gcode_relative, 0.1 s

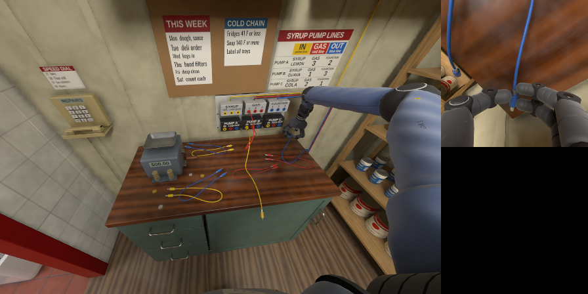R 954 -659 933, 17 -3 -99, 59 80 8, 7, tips 0 -16 159, 15 12 160, -15 13 160. Base. Camera 144 -20 1605, 75 -10 -66, -13 -99 0

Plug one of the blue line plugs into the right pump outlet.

G91 G1 X-13.7 Y0.2 Z24.5 A-0.1 B-0.1 C0.9 S0.0
M100 (thumb) 0.0 1.1 -0.7
M100 (index) 0.0 -1.2 -0.6
M100 (middle) 0.0 -1.1 -0.9
